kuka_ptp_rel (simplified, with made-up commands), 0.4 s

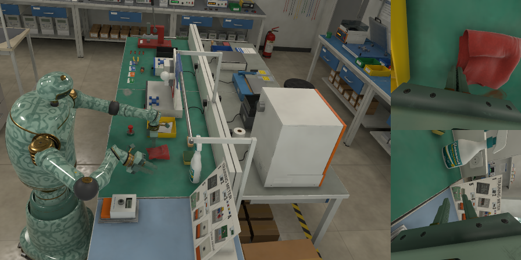R joints 104 52 -103 129 48 -89 30, 578 -198 969, 87 0 -50, 50 -2 87, 30. L joints 68 27 -50 77 101 -121 77, 592 191 814, 1 -11 -99, -1 -99 11, 2. Torso joints 246. Base. Camera 539 -1417 2107, 15 80 -58, 99 -12 9

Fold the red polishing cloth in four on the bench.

L: PTP_REL {A1 0.03, A2 -0.25, A3 -0.15, A4 -0.02, A5 -0.06, A6 0.06, A7 0.19}
L: GRIP(0.0)
